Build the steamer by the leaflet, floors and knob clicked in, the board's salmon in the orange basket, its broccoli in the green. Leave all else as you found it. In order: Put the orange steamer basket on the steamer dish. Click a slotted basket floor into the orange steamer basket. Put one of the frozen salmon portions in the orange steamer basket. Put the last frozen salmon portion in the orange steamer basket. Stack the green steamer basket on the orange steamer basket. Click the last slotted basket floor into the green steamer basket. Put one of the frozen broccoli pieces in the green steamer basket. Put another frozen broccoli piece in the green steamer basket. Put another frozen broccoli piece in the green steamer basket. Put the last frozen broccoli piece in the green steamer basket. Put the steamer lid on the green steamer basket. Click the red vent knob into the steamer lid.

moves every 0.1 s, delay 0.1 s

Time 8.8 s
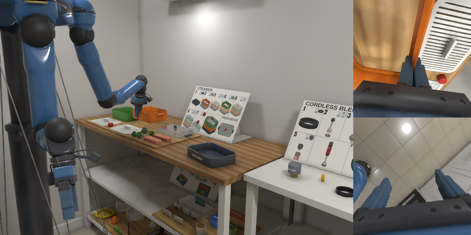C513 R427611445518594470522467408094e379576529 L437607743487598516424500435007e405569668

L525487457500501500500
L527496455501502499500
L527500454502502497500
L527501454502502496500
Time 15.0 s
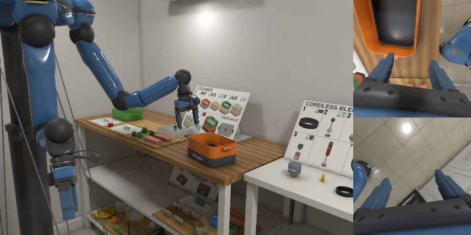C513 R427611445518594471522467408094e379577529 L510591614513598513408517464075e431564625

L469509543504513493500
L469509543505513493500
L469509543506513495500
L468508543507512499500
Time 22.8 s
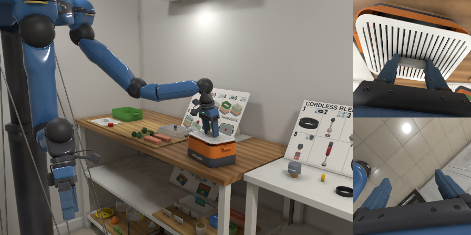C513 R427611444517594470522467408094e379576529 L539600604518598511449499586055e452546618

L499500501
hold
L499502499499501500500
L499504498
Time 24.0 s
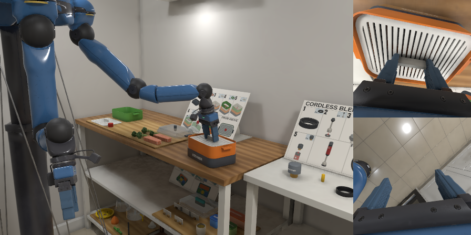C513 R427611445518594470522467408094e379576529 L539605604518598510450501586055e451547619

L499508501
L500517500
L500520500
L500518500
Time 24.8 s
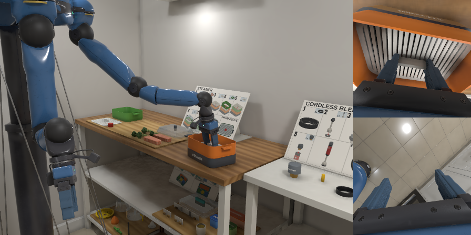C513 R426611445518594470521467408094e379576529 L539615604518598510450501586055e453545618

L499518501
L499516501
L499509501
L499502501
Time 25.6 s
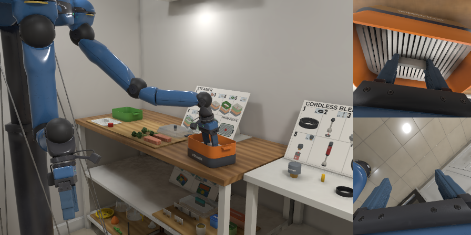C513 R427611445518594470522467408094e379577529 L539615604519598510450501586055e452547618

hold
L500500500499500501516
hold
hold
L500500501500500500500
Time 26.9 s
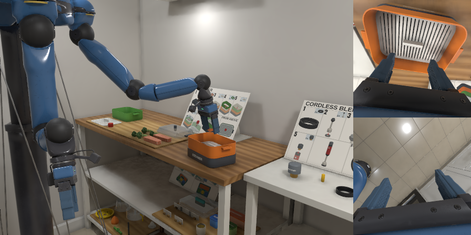C513 R427611444518594471522467408094e379576529 L538594606522597508453503588071e449550620

L475504530501517494500
L475509531502518495500
L474510531502518497500
L473510532503518499500
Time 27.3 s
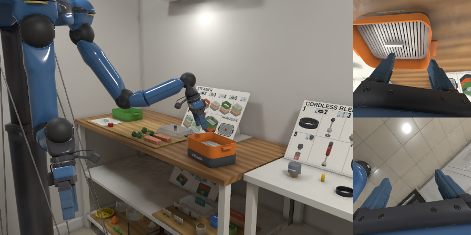C513 R427611445518594470522467408094e379576529 L528594618531595502478505597071e434563629

L473510532504518501500
L473510532504518501500
L472510533504518501500
L472510533504518500500
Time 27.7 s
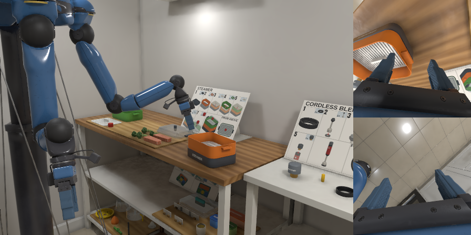C513 R427611445518594471522467408094e379576529 L516598632532595498506500600071e422569635

L472509532504518500500
L472509532505517500500
L473509532505517500500
L473510531503518501500
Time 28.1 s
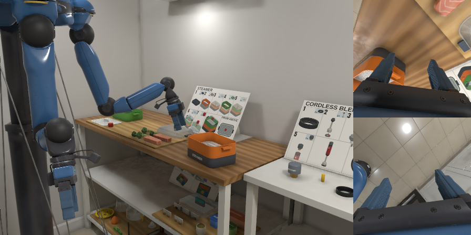C513 R427611445518594470522467408094e379576529 L503602647531595495533494594071e410573639

L473510530502518504500
L473509529501517506500
L473509529500517506500
L476508525499515506500
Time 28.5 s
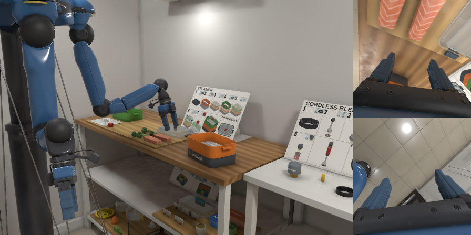C513 R427611445518594471522467408094e379576529 L491606660524596490557494582071e404574642

L482506519498512506500
L489503511499507504500
L496500504500503502500
L499500500
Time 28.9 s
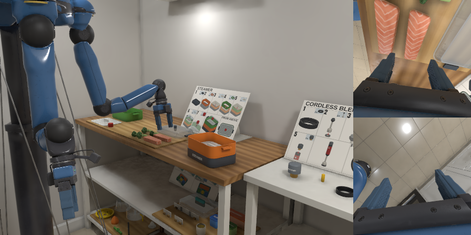C513 R427611445518594470522467408094e379576529 L483609669515598484571500570071e405574645

hold
hold
hold
L500510500500500500485
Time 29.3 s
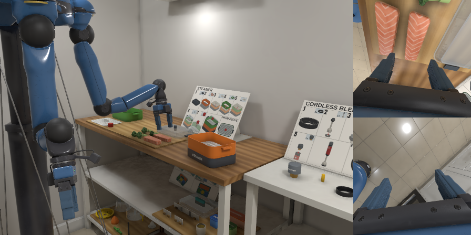C513 R427611445518594470522467408094e379576529 L482609669514598484572501570071e405574645

L500521500
L499524499500501500500
L499523499
L500523500501501499500
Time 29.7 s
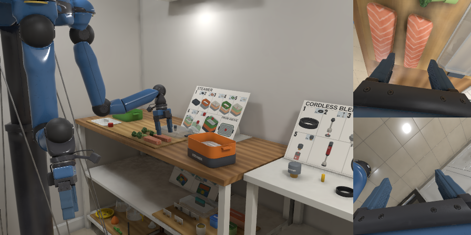C513 R427611445518594470522467408094e379576529 L482618669514598484573501569066e403575644

L500521500
L499513499500501500500
hold
hold
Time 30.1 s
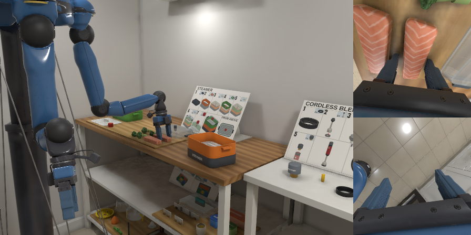C513 R427611445518594470522467408094e379576529 L482625668514598484574501568056e402575643

hold
L500500500500500500460
L500500500500500500460
L500499500500500500460
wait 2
L500500500500500500460
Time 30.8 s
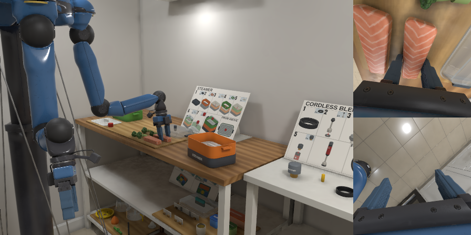C513 R427611445518594470522467408094e379576529 L482625668514598484574501568040e402575643

L501498500500499500500
L506488495501496500500
L511477490501492501500
L518475484501487501500
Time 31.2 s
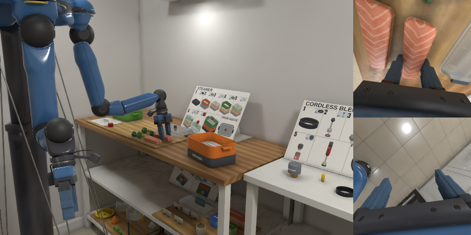C513 R427611445518594470522467408094e379577529 L484622667514598486570500571039e403575643

L523479479500484501500
L525483477500483502500
L525485477500482502500
L525485477501482501500
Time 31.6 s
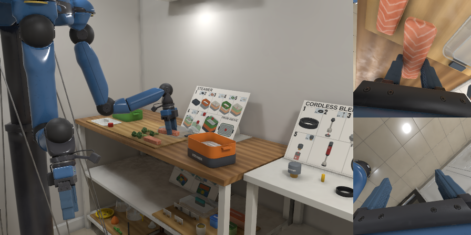C513 R427611445518594470522467408094e379576529 L494613658514598490551501586039e409573643

L524485477501482500500
L524486477500482500500
L524486477500483500500
L525486477501483500500
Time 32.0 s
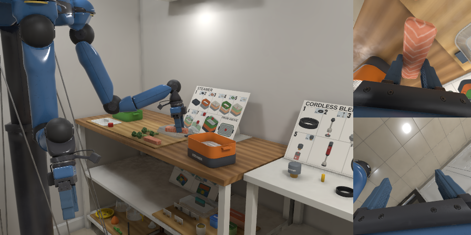C513 R427611445518594470522467408094e379576529 L505607648516599496525500597039e418571641

L525486477500482500500
L525486477500482499500
L524486478500482499500
L524486477500482499500
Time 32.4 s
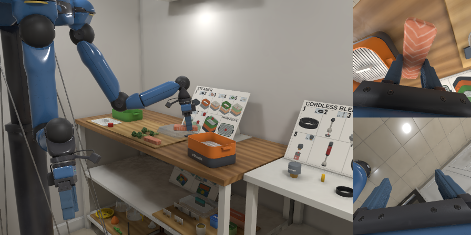C513 R427611445518594470522467408094e379576529 L516601637517599501498500600039e428566637

L524486477500482499500
L524487477500483498500
L525488477501483498500
L525492477500482498500
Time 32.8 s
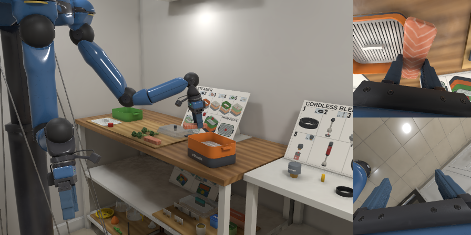C513 R427611445518594470522467408094e379576529 L527595627517598506471499596039e439560632

L523498479500483498500
L517509484500488498500
L510518490500493498500
L504514496500497499500
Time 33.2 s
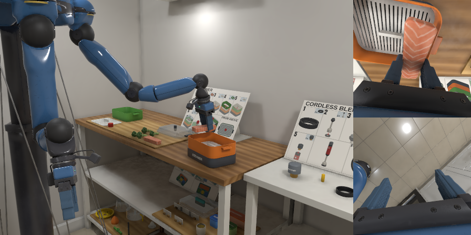C513 R427611445518594470522467408094e379576529 L536597619518598510451500587039e447552626

hold
hold
hold
L499516501
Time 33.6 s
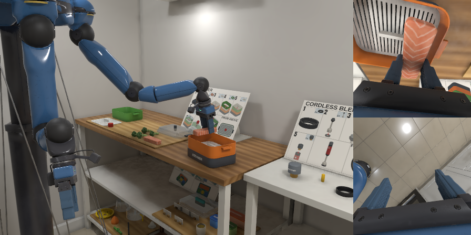C513 R427611445518594470522467408094e379576529 L537600619518598511449500586039e448552626

L499531500499499500500
L499534500
L499529500
L499517500
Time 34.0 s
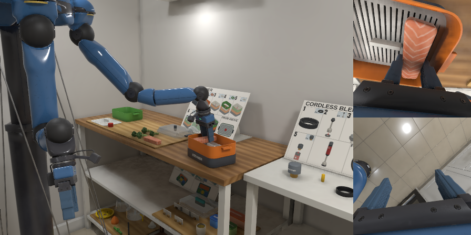C513 R427611445518594470522467408094e379576529 L537612619518598510448501586039e447553626

hold
hold
hold
L500501501500500500510
hold
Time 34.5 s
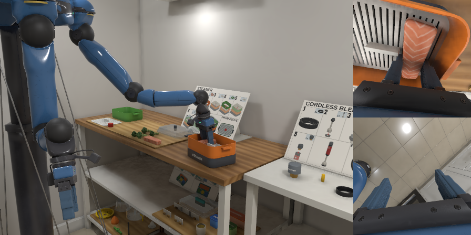C513 R427611445518594470522467408094e379576529 L536614619518598510448501586039e447553626

hold
hold
L500497500
L500483500
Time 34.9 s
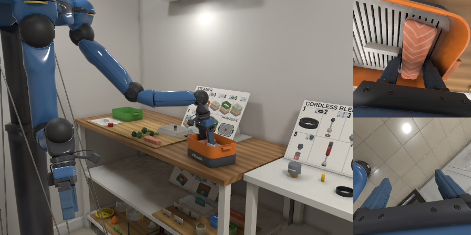C513 R427611445518594470522467408094e379577529 L536615619518598510448501586049e447553626

L500468499
L500457500500501499500
L498453502499502498500
L489464508499507497500
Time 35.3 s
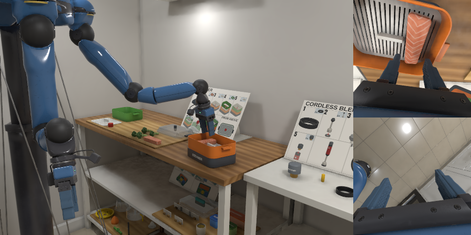C513 R427611445518594470522467408094e379576529 L537600619520598510449502586049e447553626

L479480514499512496500
L473496518499515494500
L471506520500516494500
L469510521501517496500
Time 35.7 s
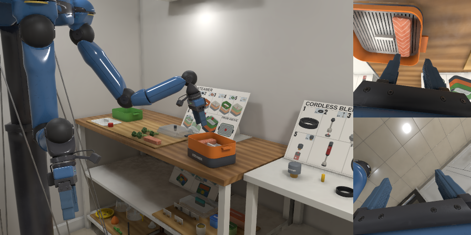C513 R427611445518594471522467408094e379576529 L527593625528596504467506594049e437561630

L469511521502518498500
L468512521502518499500
L468511520502517500500
L467511521502517500500
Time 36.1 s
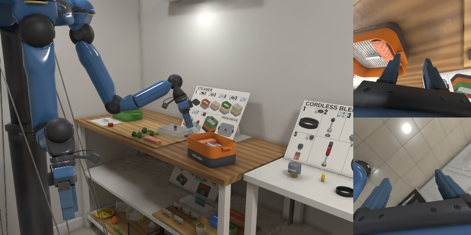C513 R427611445518594471522467408094e379576529 L513597634532595497493505600049e421569635

L467511521502517500500
L467511521502517500500
L467511521502517499500
L468511521503517497500
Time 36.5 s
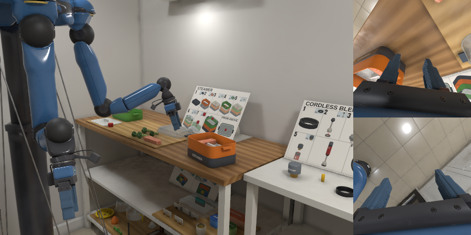C513 R427611445518594470522467408094e379576529 L498602643531595492520502598049e408574638

L468511521503517497500
L468510521503517497500
L468510522503517497500
L468511521503517498500
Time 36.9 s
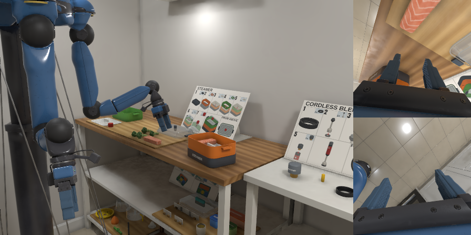C513 R427611445518594471522467408094e379576529 L482607654533593487548496588049e390576637

L468511520502517501500
L468510520500518502500
L469510519499517503500
L474509515498514503500
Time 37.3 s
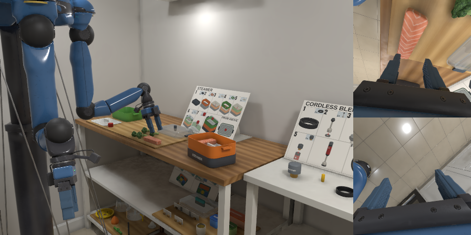C513 R427611445518594471522467408094e379576529 L470612662529594480567496574049e386576636

L480506511497511503500
L489503506498506503500
hold
hold
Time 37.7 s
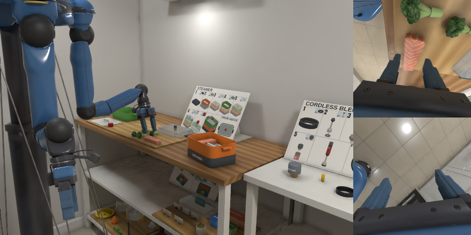C513 R427611445518594470522467408094e379576529 L462614666522594473576501565049e386576636

hold
L500511498501500500507
L501523497
L501525498
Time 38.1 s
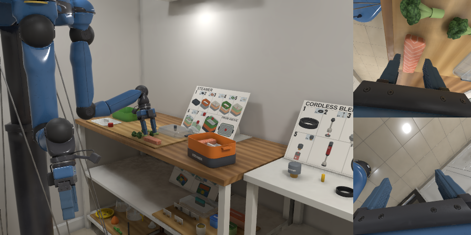C513 R427611445518594470522467408094e379576529 L463617665522594474576500565049e386576636

L500521500
L499512500
hold
hold
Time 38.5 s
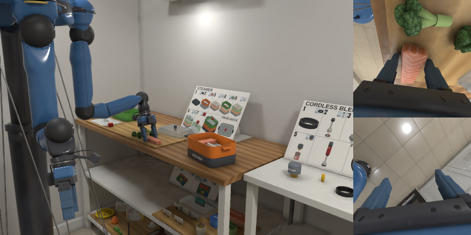C513 R427611445518594470522467408094e379576529 L463625665522594474576500565056e385576635

hold
L500500500
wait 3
L500500500500500500460
L500500500500500500460
L500499500500500500460
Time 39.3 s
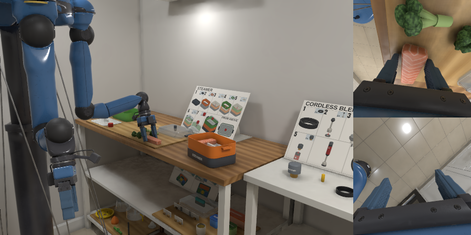C513 R427611445518594470522467408094e379576529 L463625665522594474576500565056e385576635

L500499500500500500460
L500500500500500500490
L500500500500500499490
L500490500500500500490
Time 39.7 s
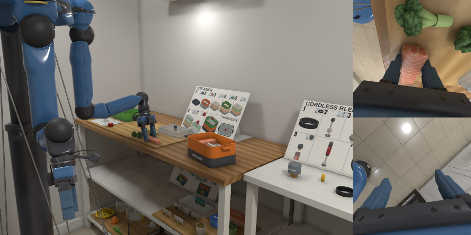C513 R427611445518594470522467408094e379576529 L463625665522594474576500565043e385576635

L500474500
L504461496500498500500
L509454490500495501500
L517457483501491502500
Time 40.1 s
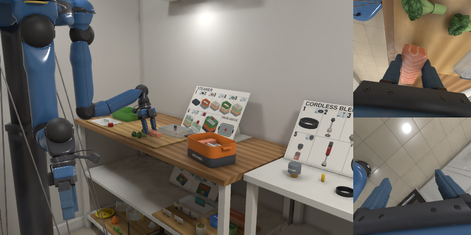C513 R427611445518594470522467408094e379576529 L465609663522594476574500568043e387577636

L527467474501487502500
L533478468501484502500
L535487466500482502500
L536493466500482502500
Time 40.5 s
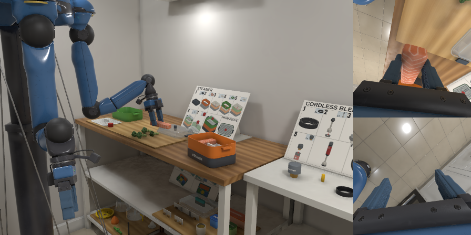C513 R427611445518594470522467408094e379576529 L476599652524596482559500581043e392576638

L536497466501482501500
L536497465501482501500
L535497465500482501500
L536497466500481500500
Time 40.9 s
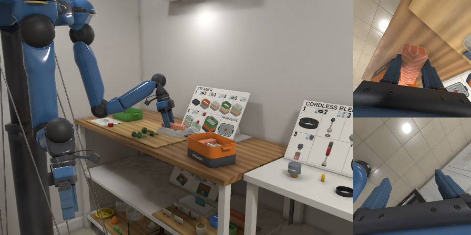C513 R427611445518594470522467408094e379576529 L492598637524597491534500594043e404575638

L536497466501481499500
L536496465501482499500
L535497465500482499500
L536497466500482498500
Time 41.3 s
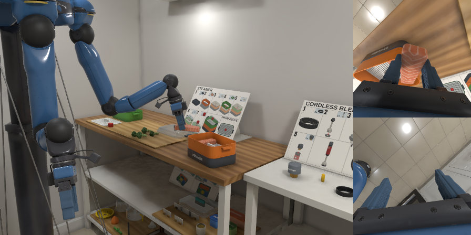C513 R427611445518594470522467408094e379576529 L508597621526597500506499600043e418571632

L536496466501482498500
L535496466501481498500
L535497466500481497500
L536498466500482496500
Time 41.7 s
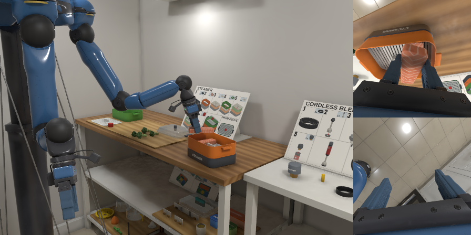C513 R427611445518594470522467408094e379576529 L524596606527596509477498597043e432563623

L536499466500482496500
L531503470500484496500
L524510477500488497500
L515511487500493498500
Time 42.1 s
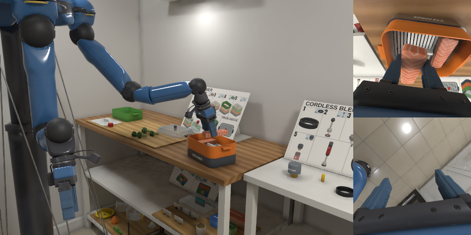C513 R427611445518594470522467408094e379576529 L539597592529594516453499588043e446550613

L506505496
hold
hold
hold
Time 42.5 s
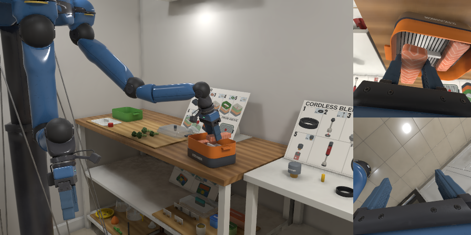C513 R427611445518594470522467408094e379576529 L541599589530594517450500586043e450545610

hold
L500516500
L500532499
L499535499499500500500
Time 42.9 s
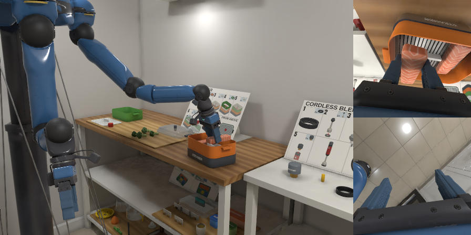C513 R427611445518594470522467408094e379576529 L541604589529594518450499586043e450545610

L499528499
L499516500
L500504500
hold
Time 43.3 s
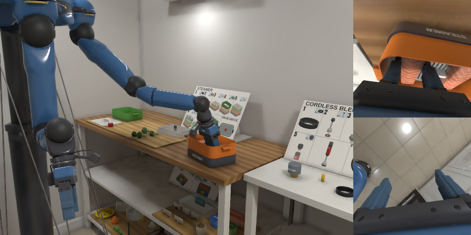C513 R427611445518594470522467408094e379576529 L541614589529594517450500586043e451543609

hold
L500500500500500500510
hold
hold
hold
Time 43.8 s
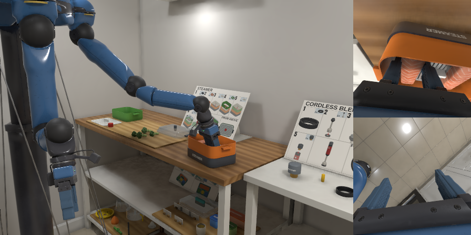C513 R427611445518594470522467408094e379576529 L541614589529594517450500586048e451543609

hold
hold
L500490500
L500473500
L499459501500500499500
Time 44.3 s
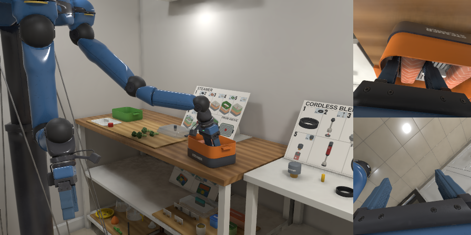C513 R427611445518594470522467408094e379576529 L541613589529594517450500586053e451544609

L498450502499501498500
L493456512499503497500
L483471527500505497500
L474488539501507498500
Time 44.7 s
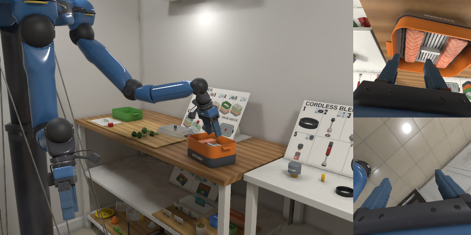C513 R427611444518594471522467408094e379576529 L540593591533593515452503588053e447549612

L471498544502509498500
L470503546503509500500
L468504546504508502500
L468504546505508503500
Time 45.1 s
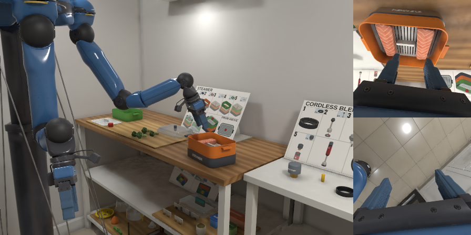C513 R427611445518594470522467408094e379577529 L528590609537592512463502593053e433562623

L468504546505508504500
L468504546505508505500
L468505546505508505500
L468505546505508504500
